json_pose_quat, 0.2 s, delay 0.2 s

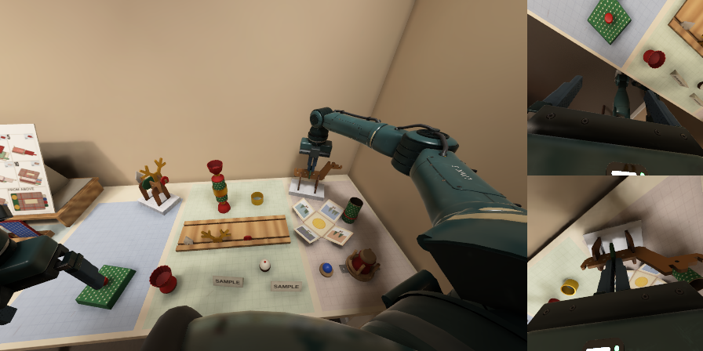R 560 -443 133, 0 0 -100, -63 -77 0, 4. L 340 248 218, 0 0 -100, 0 -100 0, 110. Base. Head -24 39. Camera 107 -34 560, 71 -31 -63, -40 -92 0
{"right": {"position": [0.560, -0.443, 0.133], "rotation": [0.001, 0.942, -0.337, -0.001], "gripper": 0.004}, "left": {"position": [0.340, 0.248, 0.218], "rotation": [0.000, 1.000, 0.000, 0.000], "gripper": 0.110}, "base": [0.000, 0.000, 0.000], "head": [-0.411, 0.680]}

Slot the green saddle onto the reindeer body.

{"right": {"position": [0.560, -0.443, 0.132], "gripper": 0.020}, "left": {"position": [0.340, 0.247, 0.218]}, "head": [-0.410, 0.680]}
